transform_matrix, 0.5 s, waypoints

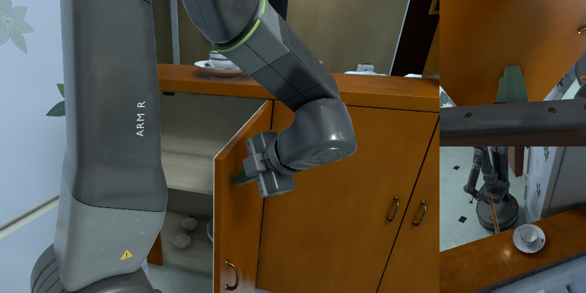R 364 146 332, -14 72 -68, -14 -70 -71, 0. Camera 72 -262 634, 46 78 -41, 86 -50 1
matrix: 0.981 -0.136 -0.138 0.364 0.004 -0.696 0.718 0.146 -0.194 -0.705 -0.682 0.332; gripper: 0.000

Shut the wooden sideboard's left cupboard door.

matrix: 0.976 0.089 -0.200 0.305 0.207 -0.669 0.714 0.243 -0.070 -0.738 -0.671 0.333
